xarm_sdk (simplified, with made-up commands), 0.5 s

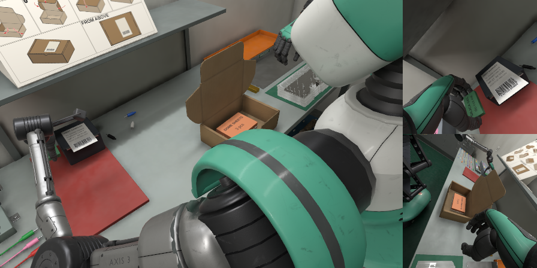R 497 -409 1002, 0 0 -100, 16 99 0, 32, tips 15 24 124, 21 70 126, 4 70 125, -13 71 121, -27 73 109. L 663 395 918, 18 8 -98, -98 -1 -18, 55, tips 15 -7 124, 21 -78 125, 4 -78 125, -13 -73 121, -29 -105 101. Base. Camera -63 349 1470, 62 -41 -67, -58 -82 -3
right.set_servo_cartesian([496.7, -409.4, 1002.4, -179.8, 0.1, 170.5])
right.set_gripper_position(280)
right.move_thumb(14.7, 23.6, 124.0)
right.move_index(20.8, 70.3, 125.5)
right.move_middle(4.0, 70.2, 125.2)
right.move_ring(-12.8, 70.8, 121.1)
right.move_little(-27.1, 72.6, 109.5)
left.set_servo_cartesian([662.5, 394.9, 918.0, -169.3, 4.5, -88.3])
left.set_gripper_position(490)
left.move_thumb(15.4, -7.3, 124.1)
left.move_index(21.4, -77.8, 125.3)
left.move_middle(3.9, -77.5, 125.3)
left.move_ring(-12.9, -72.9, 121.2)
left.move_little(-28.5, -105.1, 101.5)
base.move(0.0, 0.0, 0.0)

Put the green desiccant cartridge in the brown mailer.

right.set_servo_cartesian([496.6, -409.7, 1002.3, -179.8, 0.1, 170.5])
right.set_gripper_position(279)
right.move_thumb(14.8, 23.5, 124.0)
right.move_index(21.2, 70.8, 125.4)
right.move_middle(4.0, 69.6, 125.3)
right.move_little(-27.1, 72.7, 109.5)
left.set_servo_cartesian([578.8, 307.1, 947.1, -169.7, 7.8, -96.6])
left.set_gripper_position(360)
left.move_thumb(16.0, -22.6, 123.1)
left.move_index(21.2, -69.8, 124.3)
left.move_middle(3.9, -71.9, 124.2)
left.move_ring(-12.6, -72.1, 121.8)
left.move_little(-28.5, -106.2, 100.5)
base.move(0.1, 0.1, 0.0)
